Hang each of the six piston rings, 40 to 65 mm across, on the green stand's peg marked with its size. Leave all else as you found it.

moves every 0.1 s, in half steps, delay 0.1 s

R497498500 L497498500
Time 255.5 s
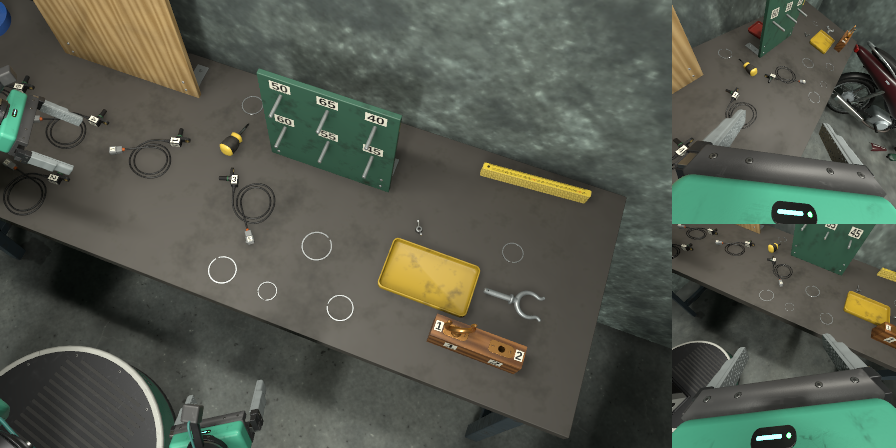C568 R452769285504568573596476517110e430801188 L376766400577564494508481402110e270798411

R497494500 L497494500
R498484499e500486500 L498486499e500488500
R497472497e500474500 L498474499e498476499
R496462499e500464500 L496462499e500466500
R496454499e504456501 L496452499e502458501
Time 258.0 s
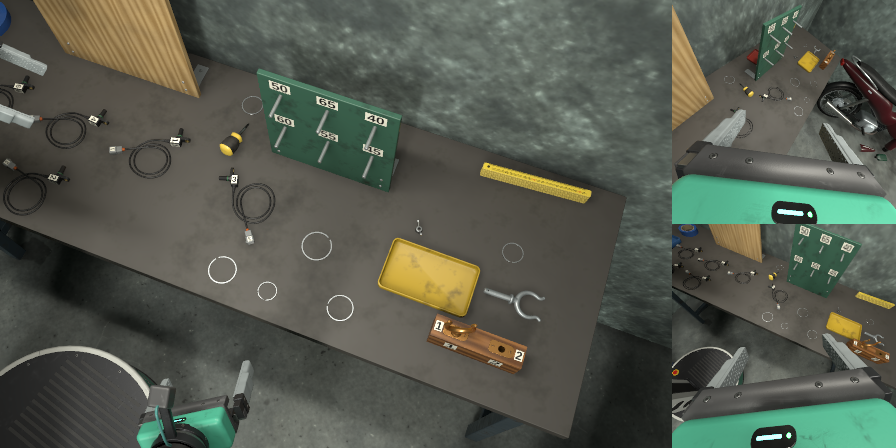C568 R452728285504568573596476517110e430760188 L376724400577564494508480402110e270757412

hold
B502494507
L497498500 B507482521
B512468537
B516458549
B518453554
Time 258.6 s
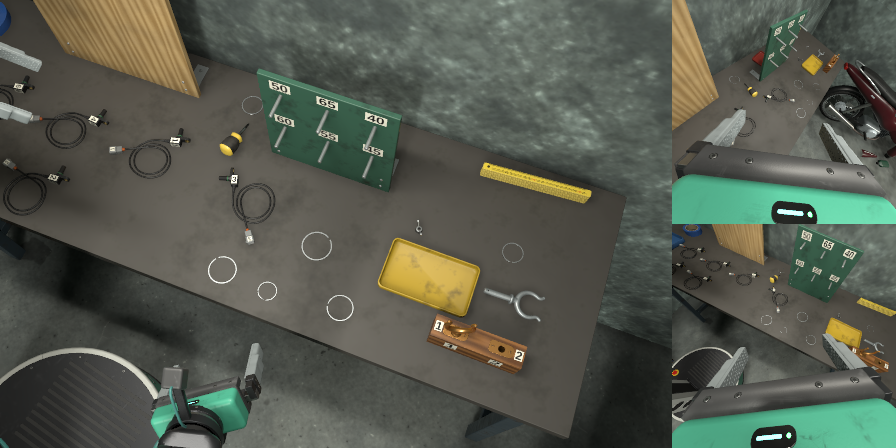C568 R459727295499568573594476524110e451760197 L374724403577564500516480403110e269757404

B517456551
B513466540
B508480524
hold
hold
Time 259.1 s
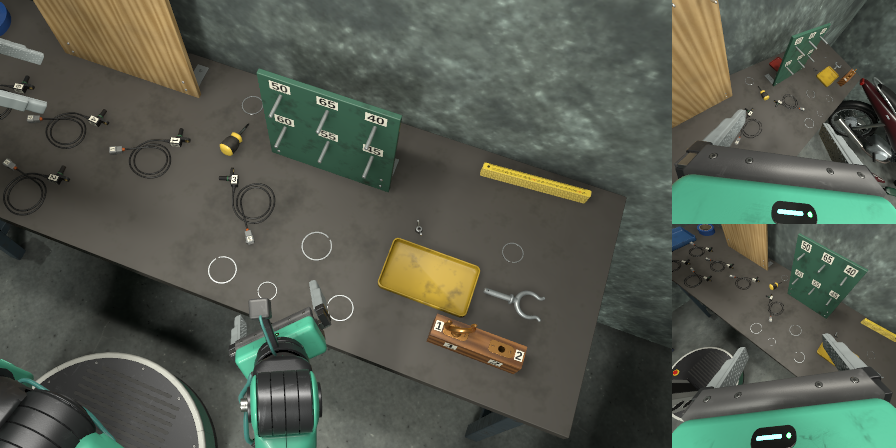C568 R475728312488568572590476538110e475760212 L376724407576564511530480407110e268757394

hold
hold
hold
hold
hold
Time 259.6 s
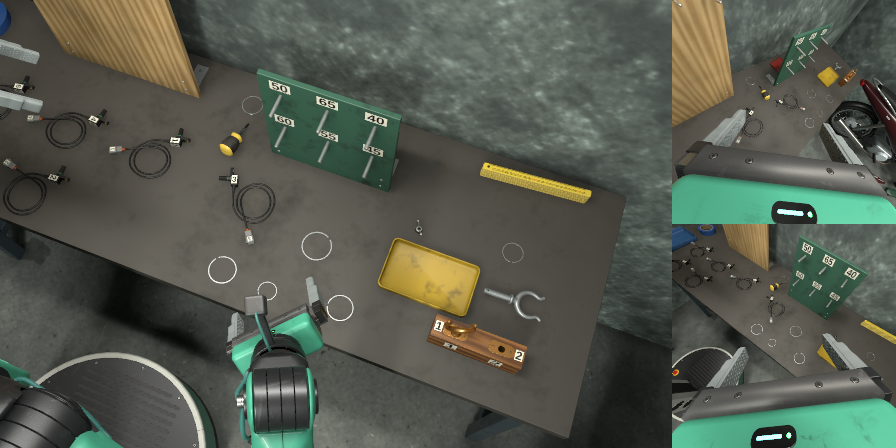C568 R475728312488568572590476538110e475760212 L375724406576564511530480407110e269757395

hold
hold
R492498503503496500500
R482496513506490501500
R470492523507484502500e510492503
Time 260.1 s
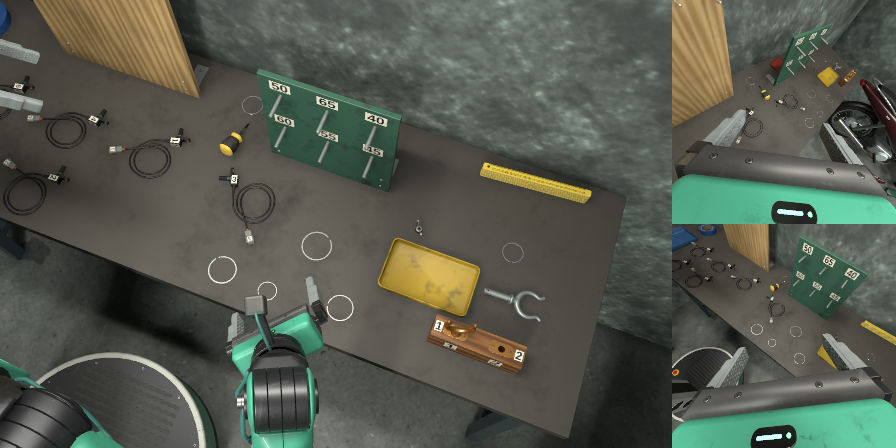C568 R473728312486567573589476539110e475760212 L375724406576564511530480407110e269757395

R457490530511478504500e509484498
R445488537518472507500e508482497
R436482541522468509500e511486502
R428478544525466514500e514482505
R421474545528466517500e515482506
